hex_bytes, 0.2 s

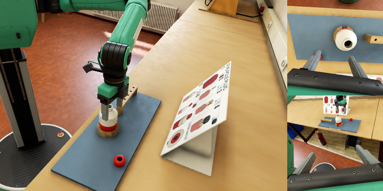R -638 286 533, 83 54 17, 18 4 -98, 110. L -44 493 553, 0 100 0, 47 0 88, 75. Camera 652, 8 60 80, 99 -13 0

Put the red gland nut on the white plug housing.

8008008008008008000007B47BE8027FA80562F50C
